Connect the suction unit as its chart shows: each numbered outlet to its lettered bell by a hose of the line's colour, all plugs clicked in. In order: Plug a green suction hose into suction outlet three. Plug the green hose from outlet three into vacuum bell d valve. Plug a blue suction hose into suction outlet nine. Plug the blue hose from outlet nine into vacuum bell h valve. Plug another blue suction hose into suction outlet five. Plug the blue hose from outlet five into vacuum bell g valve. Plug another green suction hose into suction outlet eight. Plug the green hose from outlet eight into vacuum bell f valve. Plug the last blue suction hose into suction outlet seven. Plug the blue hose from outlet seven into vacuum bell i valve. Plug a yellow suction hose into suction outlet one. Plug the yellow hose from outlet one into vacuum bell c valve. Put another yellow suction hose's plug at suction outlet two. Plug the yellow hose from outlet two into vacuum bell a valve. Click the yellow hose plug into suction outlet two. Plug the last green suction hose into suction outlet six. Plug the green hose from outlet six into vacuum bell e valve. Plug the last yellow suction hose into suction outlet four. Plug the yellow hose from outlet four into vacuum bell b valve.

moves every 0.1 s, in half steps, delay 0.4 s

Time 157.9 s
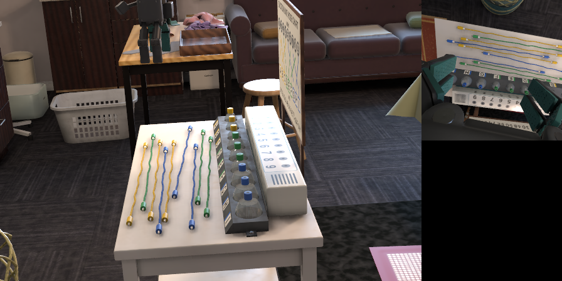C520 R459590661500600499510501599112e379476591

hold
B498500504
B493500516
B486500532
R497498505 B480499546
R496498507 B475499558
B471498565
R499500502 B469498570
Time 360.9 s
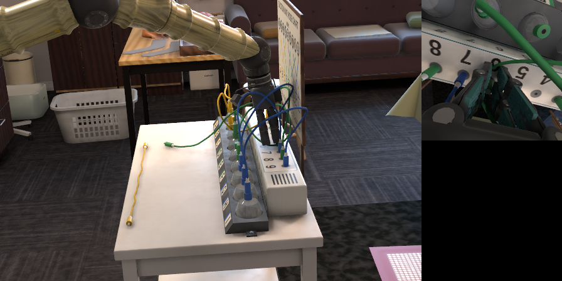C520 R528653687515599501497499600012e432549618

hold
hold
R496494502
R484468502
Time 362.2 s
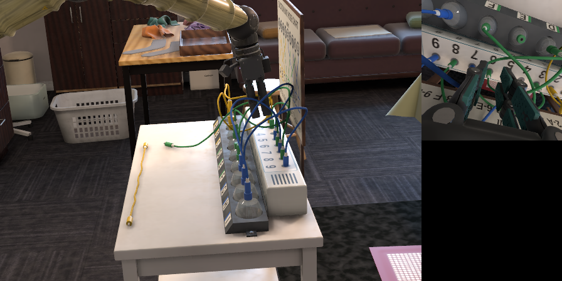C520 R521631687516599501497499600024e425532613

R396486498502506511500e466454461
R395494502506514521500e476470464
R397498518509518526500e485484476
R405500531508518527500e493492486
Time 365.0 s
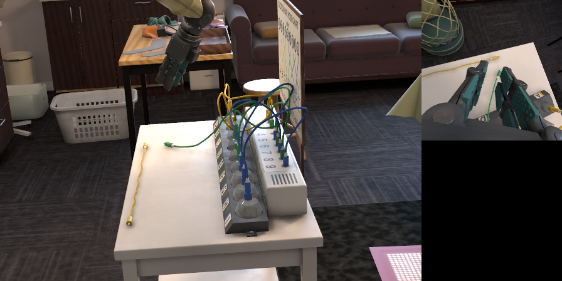C520 R459620728455584532553496585024e414514632

R494498530504508508500e499508519
R497500519504506505500e498504511
R497500508
hold
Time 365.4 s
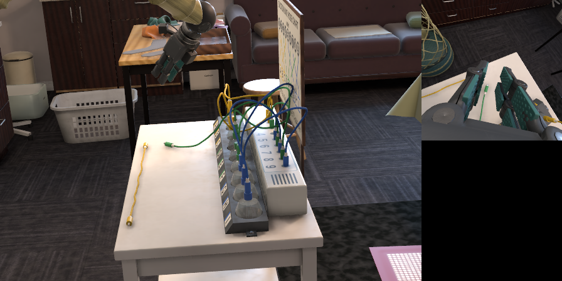C520 R456620742448574543563499578024e413517642

hold
hold
R499542502500500500519
R499582502
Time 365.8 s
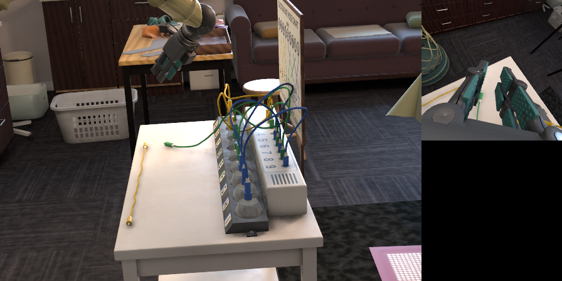C520 R455620747447571547566500575024e413518646

R500604500
R501600498
R498598499
R497592501
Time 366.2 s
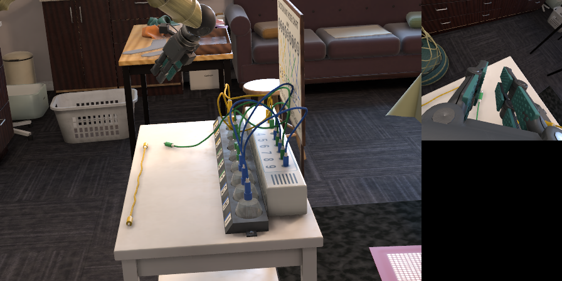C520 R455620747447571547566500575025e414520646

R500578500
R500554500
R498528499
hold
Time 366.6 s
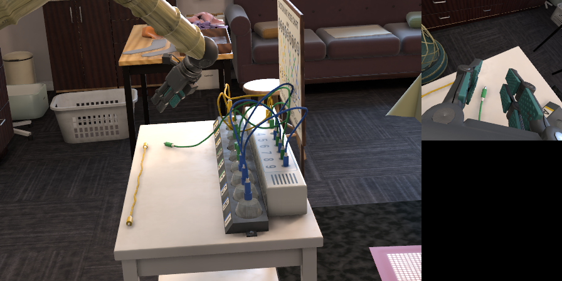C520 R455642747447570547566500575043e420532649

hold
hold
R500530507500500500480
R498558513500498500500
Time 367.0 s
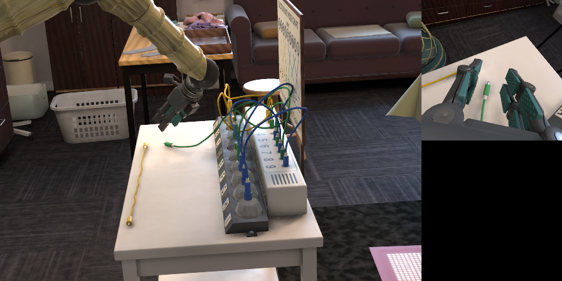C520 R455657747447570547566500575043e423541650

R498564511
R501548506
R497532501
R497522501
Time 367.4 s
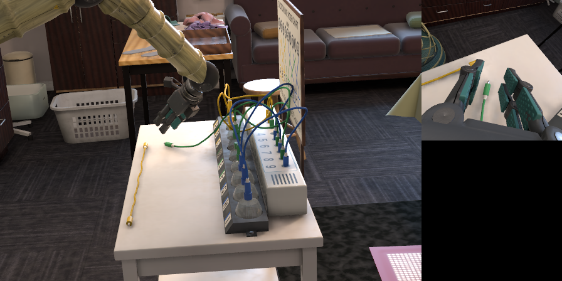C520 R455659747447571547566500575037e423542651

R500516500
R500510500
R500508500498500499490
R500508500498500499490
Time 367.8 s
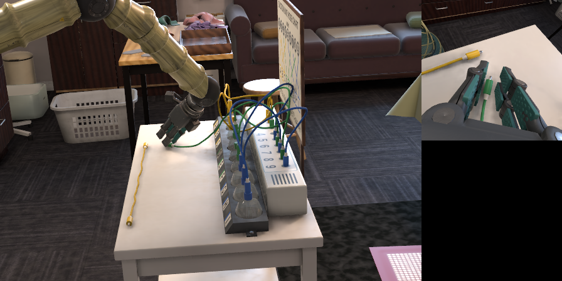C520 R455671749446570546565500576023e425551654

R500508500501500498490
R500508500500500500493
R500508500500500500493
R500508500500500500493
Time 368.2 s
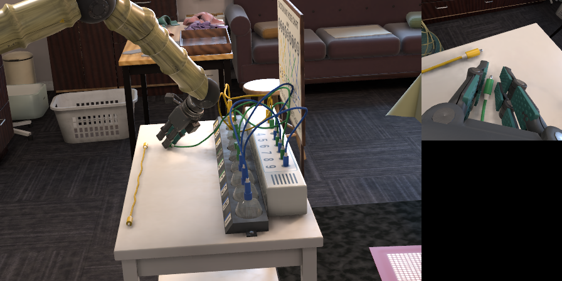C520 R455672749446571546565500576017e425552654

hold
hold
R502478497500498493500
R503450495500492486500
